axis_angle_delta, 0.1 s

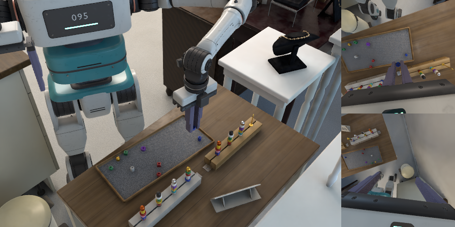R 426 -200 384, 0 0 -100, 0 -100 0, 128. L 434 268 112, 0 0 -100, -32 95 0, 17. Camera 1153 -35 966, -66 21 -72, 30 95 0

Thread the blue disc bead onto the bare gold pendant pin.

right position: 0.0 0.0 0.0; rotation: -0.61 -0.09 -0.78 0.1
left position: -0.2 5.1 0.5; rotation: 0.02 -0.01 1.00 8.1; gripper: 1.1
